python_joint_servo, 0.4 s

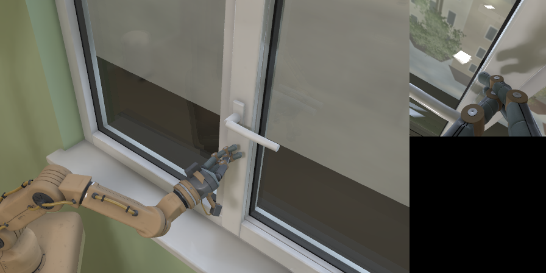R joints 19 37 73 -39 -73 -40, 595 3 1394, 81 53 26, -39 81 -44, 0, tips 0 28 113, 10 7 126, -10 12 126. Torso joints 576. Camera 449 -661 1997, 9 77 -63, 99 -10 1
arm.servo_j([0.328, 0.644, 1.278, -0.684, -1.274, -0.695])
arm.gripper.move(0.000)
arm.move_thumb(0.000, 0.028, 0.113)
arm.move_index(0.010, 0.007, 0.126)
arm.move_middle(-0.010, 0.012, 0.126)
torso.move(0.576)

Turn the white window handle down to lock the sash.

arm.servo_j([0.391, 0.666, 1.226, -0.514, -1.202, -0.652])
arm.move_thumb(0.000, 0.026, 0.115)
arm.move_index(0.010, 0.010, 0.125)
arm.move_middle(-0.010, 0.011, 0.126)
